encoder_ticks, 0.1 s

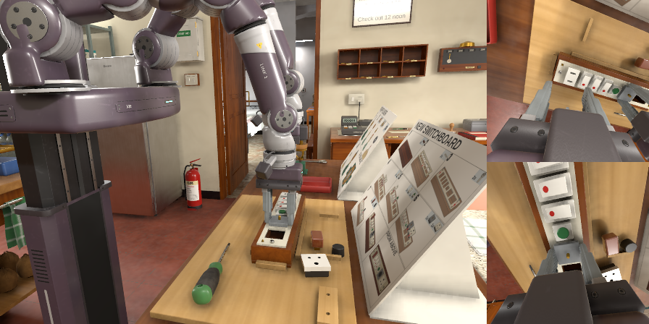R joints -24 66 11 85 -1 19 -65, 451 -19 71, -1 -1 -100, 100 -2 -1, 41. L joints -6 36 41 81 0 22 13, 453 151 141, 0 0 -100, 12 -99 0, 55. Torso joints 869. Base. Camera 551 -662 363, -26 93 -24, 96 26 -3
1779,2794,2172,3014,2039,2263,1312,41,1985,2461,2510,2964,2050,2303,2190,55,869,0,0,2048

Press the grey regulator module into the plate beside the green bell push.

1778,2796,2174,3014,2040,2259,1311,31,1985,2459,2511,2966,2050,2302,2191,55,869,0,0,2048
